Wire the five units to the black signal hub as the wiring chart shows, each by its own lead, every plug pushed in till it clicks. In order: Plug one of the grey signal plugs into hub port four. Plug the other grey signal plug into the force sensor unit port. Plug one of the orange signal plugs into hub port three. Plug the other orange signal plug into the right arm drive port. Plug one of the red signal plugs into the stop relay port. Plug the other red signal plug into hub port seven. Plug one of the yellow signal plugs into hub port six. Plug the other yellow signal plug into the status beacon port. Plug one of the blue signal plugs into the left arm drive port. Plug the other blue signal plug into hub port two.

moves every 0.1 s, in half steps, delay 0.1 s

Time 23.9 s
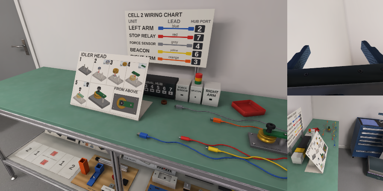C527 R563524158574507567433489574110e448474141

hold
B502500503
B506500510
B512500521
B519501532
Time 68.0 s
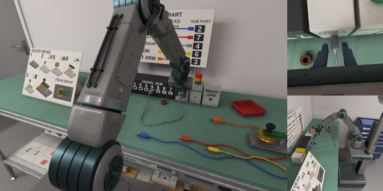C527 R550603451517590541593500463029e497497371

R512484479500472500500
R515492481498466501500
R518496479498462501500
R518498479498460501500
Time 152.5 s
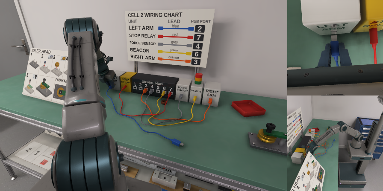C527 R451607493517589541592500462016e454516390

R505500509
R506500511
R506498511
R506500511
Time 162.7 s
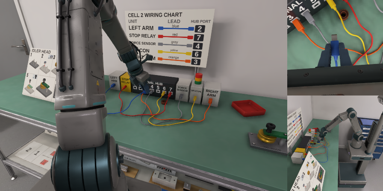C527 R503594446532591527564500423016e467487362

R463512573500458500500
R463516575500460500500
R466520570502464499500
R472528562502468499500
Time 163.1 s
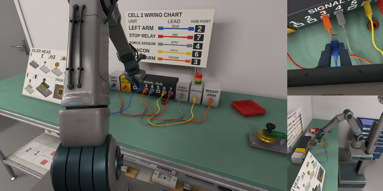C527 R496597461523591535583500445016e471492370

R481534544501476502500
R490536526501486502500
R497530511500494500500
R499520504
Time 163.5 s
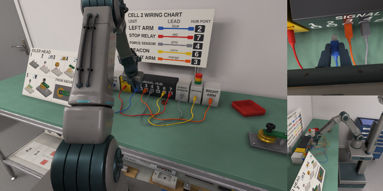C527 R491604471516591539592501460016e475498377

R499510503
hold
hold
hold
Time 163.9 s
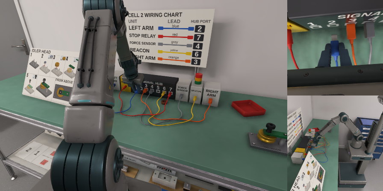C527 R491607471516591539592500461016e475500379

R503500501
R504500505
R505502509502498499500
R506502511
R504502511
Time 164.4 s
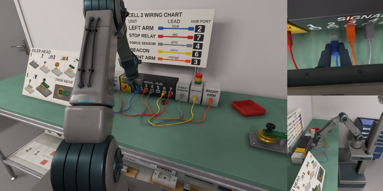C527 R492607472516591539592500461016e475500379

R503502510
R503502510
R506500511
R506500511
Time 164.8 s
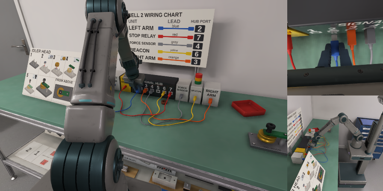C527 R493607475516590540592500462016e476502380

R504500511
R504500511
R506500511
R508498512
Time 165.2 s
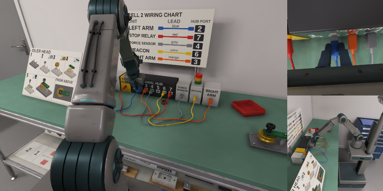C527 R493608477516591539592500462016e477503382

R509498514502500499500
R507498515504500499500
R507498516
R509498520506500498500
